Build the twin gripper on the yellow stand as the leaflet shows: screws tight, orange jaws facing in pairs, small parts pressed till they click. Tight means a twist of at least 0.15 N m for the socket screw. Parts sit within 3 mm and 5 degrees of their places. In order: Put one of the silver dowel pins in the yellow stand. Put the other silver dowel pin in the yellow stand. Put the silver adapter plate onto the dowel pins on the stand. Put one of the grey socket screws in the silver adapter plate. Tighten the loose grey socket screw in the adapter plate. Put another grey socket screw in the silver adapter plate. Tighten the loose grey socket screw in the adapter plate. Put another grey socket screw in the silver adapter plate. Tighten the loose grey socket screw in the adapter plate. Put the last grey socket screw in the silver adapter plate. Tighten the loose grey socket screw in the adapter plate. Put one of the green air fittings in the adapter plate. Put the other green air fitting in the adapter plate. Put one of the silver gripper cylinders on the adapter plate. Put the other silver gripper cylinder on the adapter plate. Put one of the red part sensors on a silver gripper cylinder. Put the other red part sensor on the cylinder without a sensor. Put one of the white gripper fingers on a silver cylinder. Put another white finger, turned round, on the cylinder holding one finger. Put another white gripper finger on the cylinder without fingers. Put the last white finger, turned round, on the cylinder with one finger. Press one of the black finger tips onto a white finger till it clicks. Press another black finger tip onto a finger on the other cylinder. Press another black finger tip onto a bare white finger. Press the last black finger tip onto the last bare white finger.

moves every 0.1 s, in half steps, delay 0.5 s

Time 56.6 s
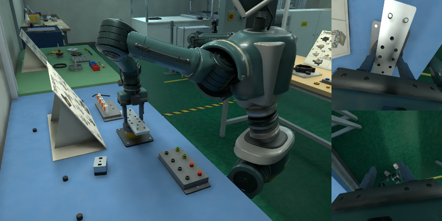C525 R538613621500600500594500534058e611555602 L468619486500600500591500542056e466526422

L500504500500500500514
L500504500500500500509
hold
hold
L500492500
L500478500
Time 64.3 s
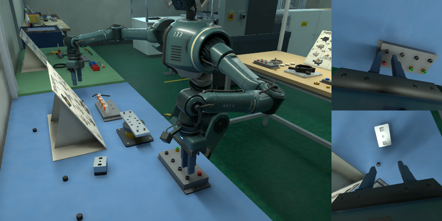C525 R380614587500600500509500600058e428555645 L516622409500600500458500591026e582576443

L499528502501500502500
L500526500499500502474
L502518499
hold
hold
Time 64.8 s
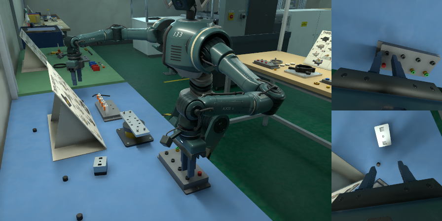C525 R380614587500600500509500600058e428555645 L516625409501600500458500591026e582577443

hold
hold
L500498500
L500492500
L500484500
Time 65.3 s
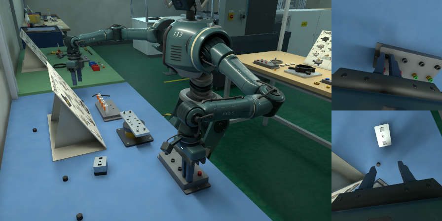C525 R380614587500600500509500600058e428555645 L516629409499600500458500591012e583579444

L500478500
L497472503500498500500
L491464513500492500500e498484492
L481458529500486500500
L462460553502472499500
L445466573500460500500
L446476577500458500500
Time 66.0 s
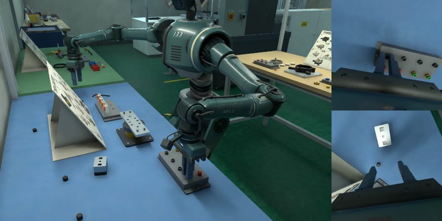C525 R380614587500600500509500600058e428555645 L516626409499600500458500591012e583578444

L452484571501462502500
L454488564501466502500
L464490553502470501500e476462482
L469492543502474501500e471518492
L470496540502478501500e466552498
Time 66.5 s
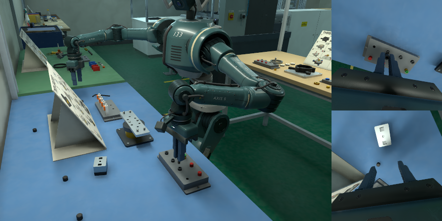C525 R380614587500600500509500600058e428555645 L508616420500600499440501580012e580573440

L472494540500480500500
L471492544500478500500
L454488564500466500500e432548497
L440484585500454500500e408536494
L433482595501450502500e396518496
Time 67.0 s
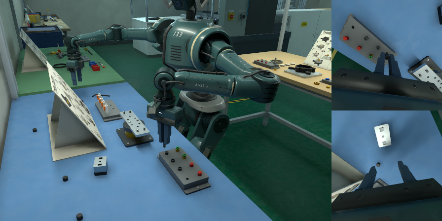C525 R380614587500600500509500600058e428555645 L498613437500600500419500558012e572565436

L431482598501448502500e394500496
L433482597502448501500e390488502
L431482598502446501500e389476506
L434486593502448501500e392470516
L439490589502452501500e402468521
